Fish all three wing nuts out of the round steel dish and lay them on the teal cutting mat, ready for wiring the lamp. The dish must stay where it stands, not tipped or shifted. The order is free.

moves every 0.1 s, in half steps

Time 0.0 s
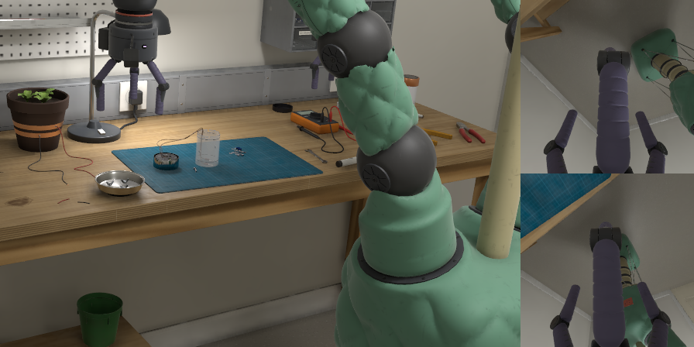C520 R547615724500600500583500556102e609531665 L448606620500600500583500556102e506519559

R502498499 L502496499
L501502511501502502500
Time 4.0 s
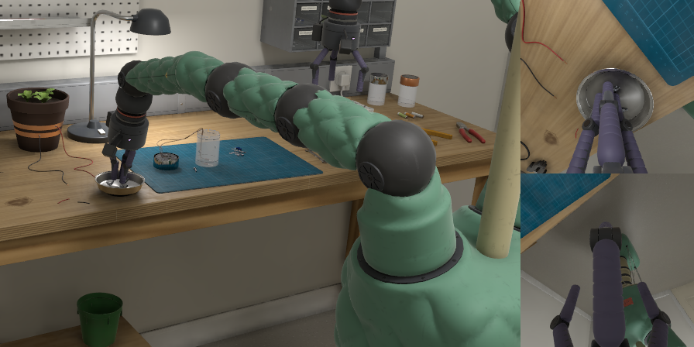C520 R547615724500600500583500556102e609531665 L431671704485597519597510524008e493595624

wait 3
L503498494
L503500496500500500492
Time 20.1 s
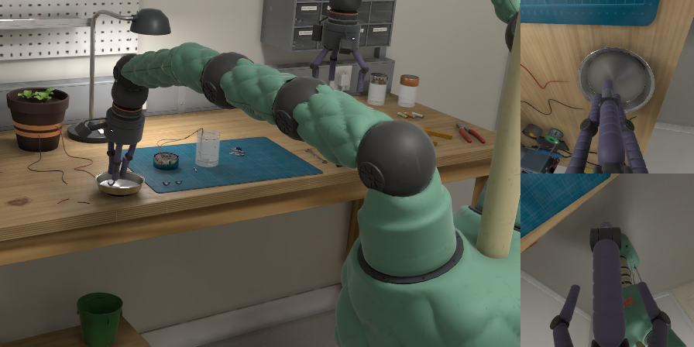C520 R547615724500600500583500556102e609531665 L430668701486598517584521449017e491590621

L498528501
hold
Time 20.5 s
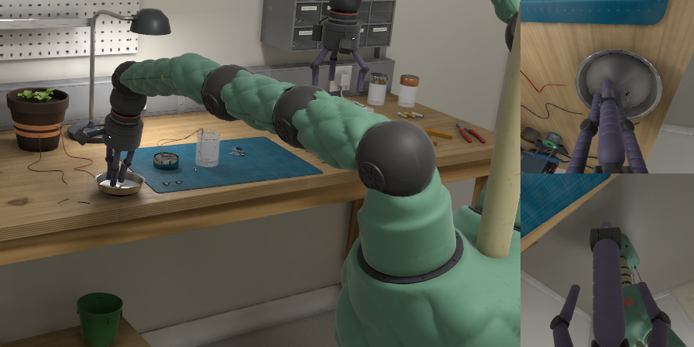C520 R547615724500600500583500556102e609531665 L429671701486597517584521449017e492596623

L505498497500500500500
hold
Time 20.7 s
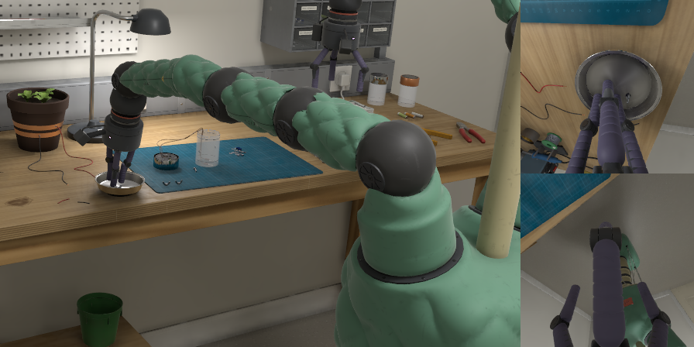C520 R547615724500600500583500556102e609531665 L429671701486598517584521449017e492597623

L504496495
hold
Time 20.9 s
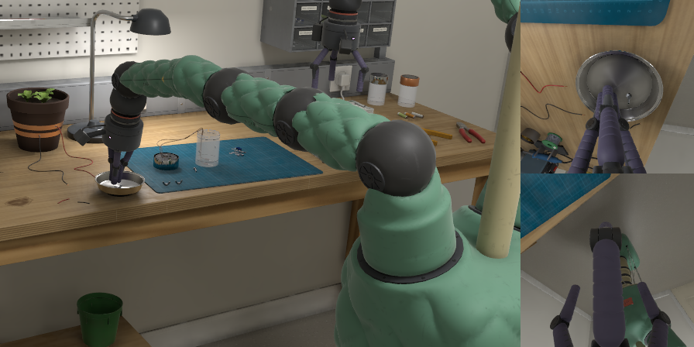C520 R547615724500600500583500556102e609531665 L429671702486597517584521449002e492598623

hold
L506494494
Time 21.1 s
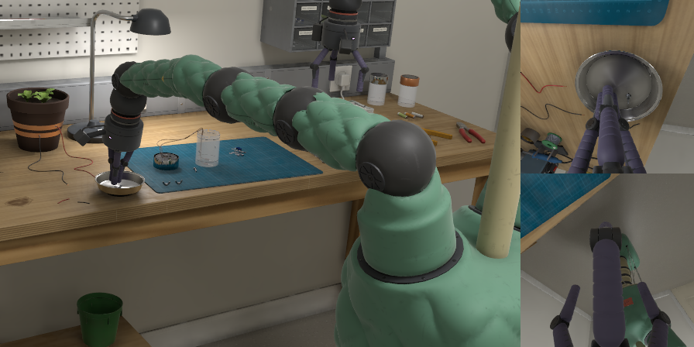C520 R547615724500600500583500556102e609531665 L429671701486597517584521449002e492597623

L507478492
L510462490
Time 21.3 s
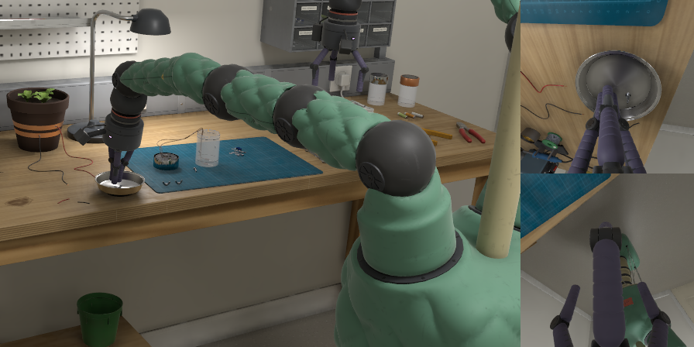C520 R547615724500600500583500556102e609531665 L429670701486597517584521449002e492596623

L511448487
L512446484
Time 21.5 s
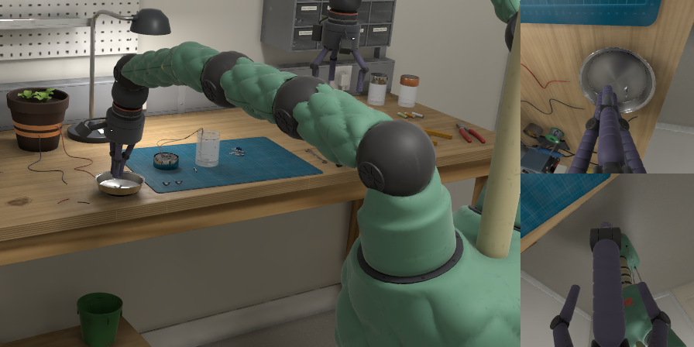C520 R547615724500600500583500556102e609531665 L430666701486597518584521450002e491590621

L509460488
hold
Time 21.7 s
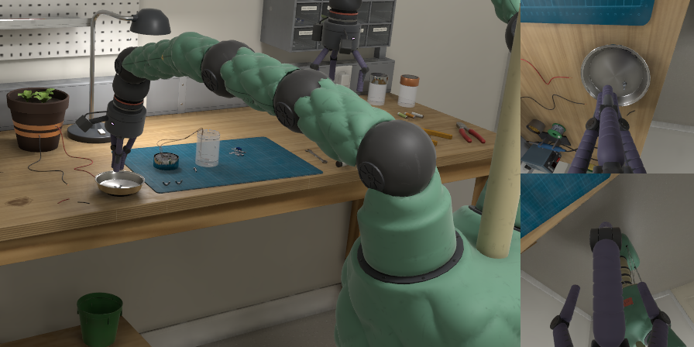C520 R548615724500600500583500556102e609531665 L431663700486597518584522450002e491585620

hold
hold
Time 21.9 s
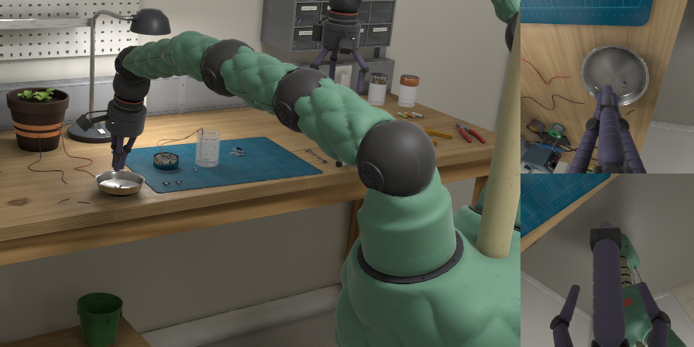C520 R547615724500600500583500556102e609531665 L431662700486597517584521449002e491584620

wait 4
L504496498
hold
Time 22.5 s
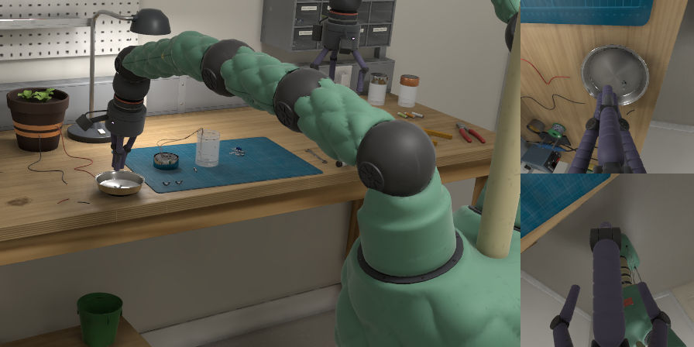C520 R547615724500600500583500556102e609531665 L431662700486597517584521449002e491584620

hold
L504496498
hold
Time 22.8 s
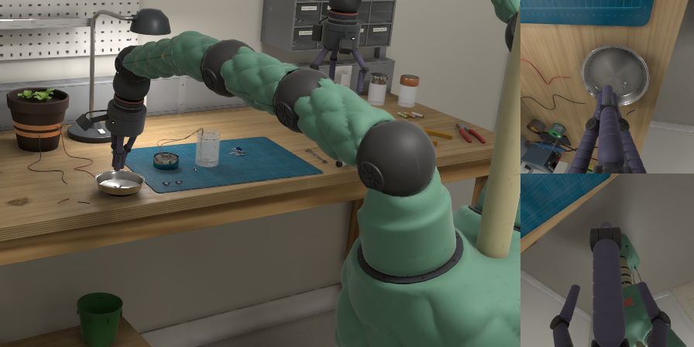C520 R547615724500600500583500556102e609531665 L431662700486597517584521449002e491585620

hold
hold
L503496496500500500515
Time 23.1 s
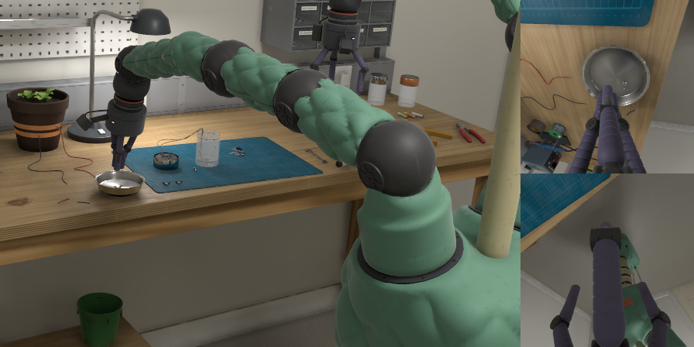C520 R547615724500600500583500556102e609531665 L431662700486597517584521449002e491585620

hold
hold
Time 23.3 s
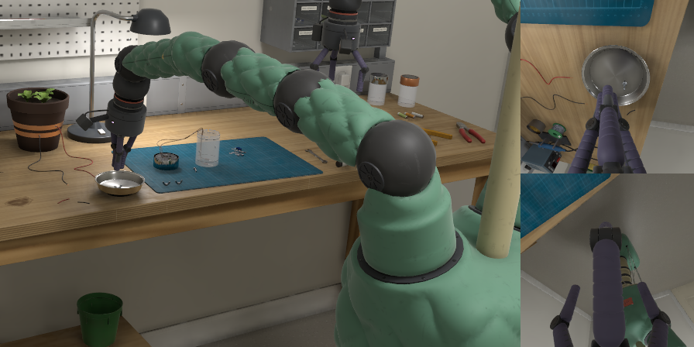C520 R547615724500600500583500556102e609531665 L431662700486597517584521449002e491585620

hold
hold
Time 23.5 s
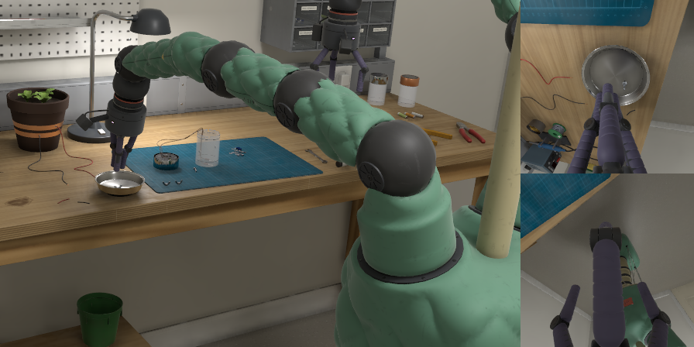C520 R547615724500600500583500556102e609531665 L431662700486598517584521449014e491585620

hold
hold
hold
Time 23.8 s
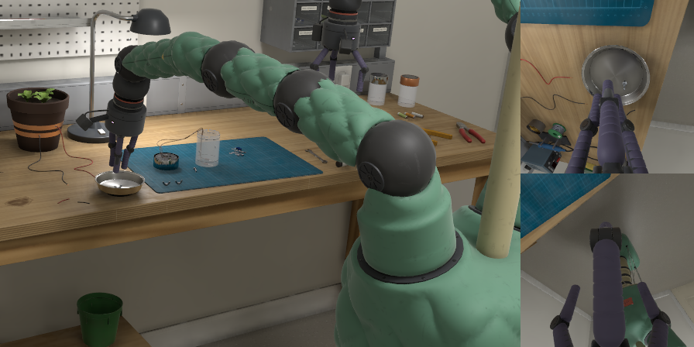C520 R547615724500600500583500556102e609531665 L431662700486597517584521449017e491585620

L510498490496500497500
L521502480490502494500
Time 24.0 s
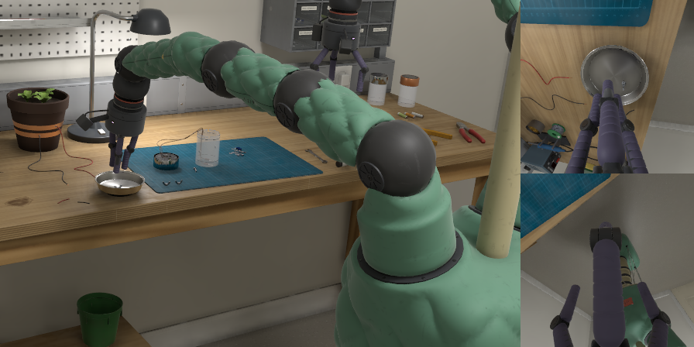C520 R547615724500600500583500556102e609531665 L431662700486598517584520449017e491585620

L527514474485502490500
L525534475484502488500
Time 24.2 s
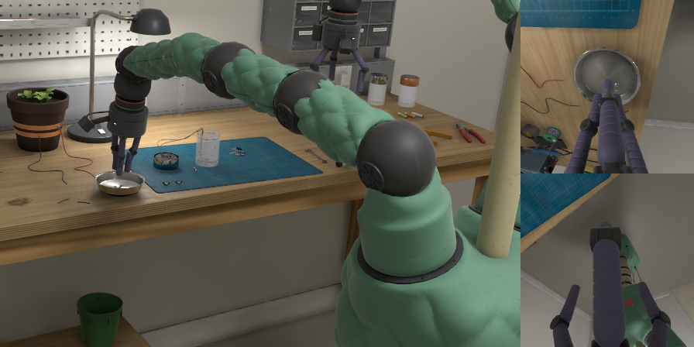C520 R547615724500600500583500556102e609531665 L433664698490599512584515448017e491586621

L519546481488502491500
L511544487
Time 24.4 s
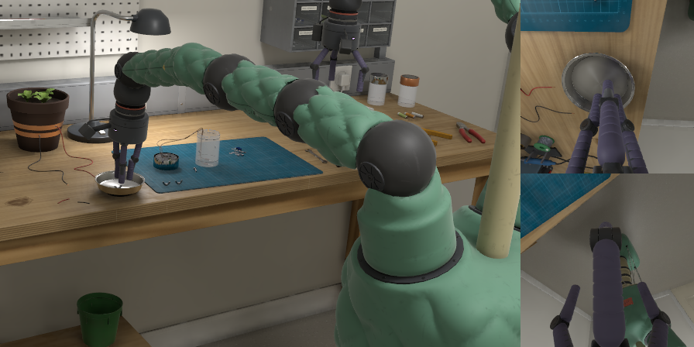C520 R547615724500600500583500556102e609531665 L434668697493599508584511447017e492591622

L507528492
hold
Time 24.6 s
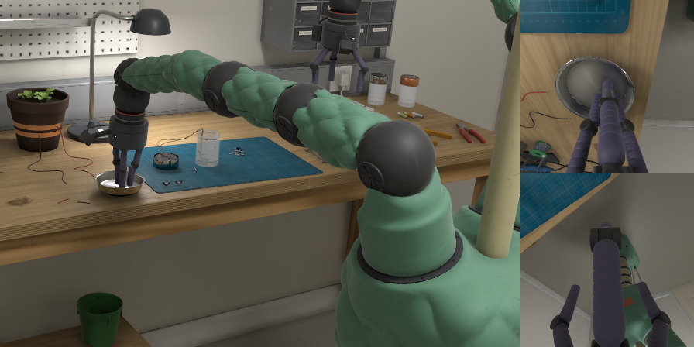C520 R547615724500600500583500556102e609531665 L435671696493599508584510447017e492595623

hold
hold
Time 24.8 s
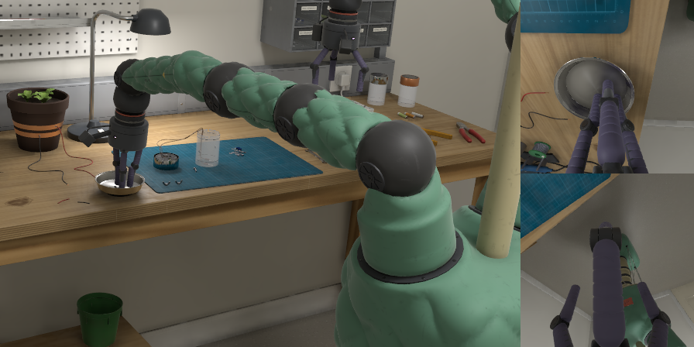C520 R547615724500600500583500556102e609531665 L435671696493599508584510447017e492595623

L504498495500500500483
hold
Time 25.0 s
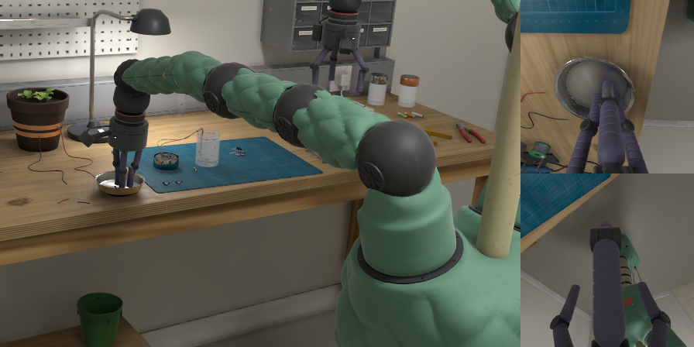C520 R547615724500600500583500556102e609531665 L435671696493599508584510447017e492595623

hold
hold
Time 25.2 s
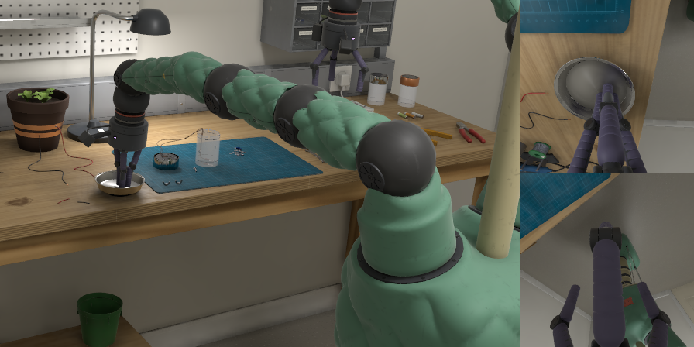C520 R547615724500600500583500556102e609531665 L434671696493599508584510447007e492596623

hold
hold
L504486495
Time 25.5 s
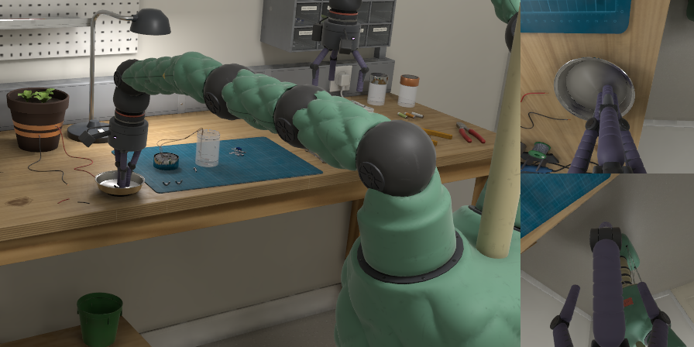C520 R547615724500600500583500556102e609531665 L435671696493599508584510447003e492596623

L505470493
L507454492
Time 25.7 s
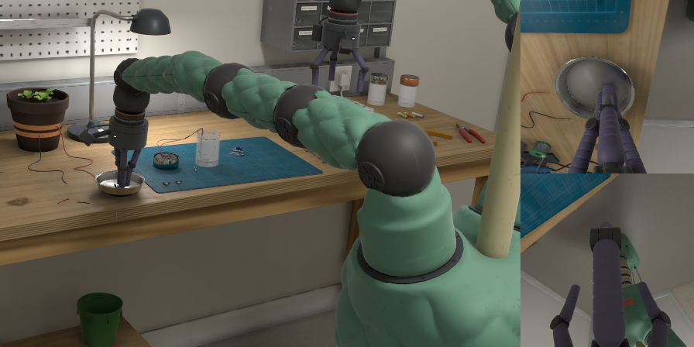C520 R547615724500600500583500556102e609531665 L435670696493599508584510447003e492595623

L509444491
L509452491
